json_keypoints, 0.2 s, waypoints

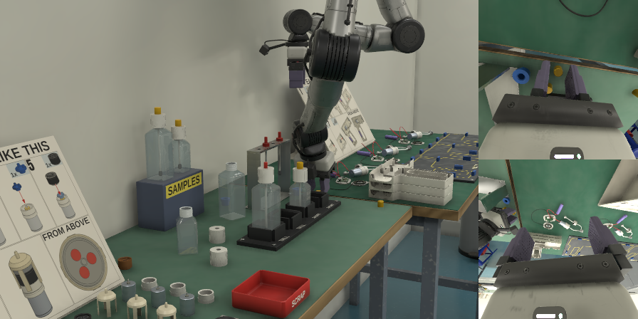R 196 -193 282, 0 0 -100, 0 -100 0, 94. L 125 42 25, -11 -32 -94, -94 34 0, 29. Base. Camera 65 1759 479, 15 -96 -21, -99 -15 -2
{"right": {"points": [196.0, -193.3, 401.6, 196.0, -136.4, 281.5, 196.0, -250.4, 281.6]}, "left": {"points": [138.9, 80.7, 137.5, 102.2, 50.3, 24.6, 148.2, 33.5, 24.8]}, "base": [0.0, 0.0, 0.000]}

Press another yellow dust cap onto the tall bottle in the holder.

{"right": {"points": [196.1, -193.3, 401.6, 196.1, -136.3, 281.6, 196.1, -250.3, 281.5]}, "left": {"points": [138.5, 80.4, 135.2, 101.9, 50.2, 22.3, 147.8, 33.4, 22.5]}}
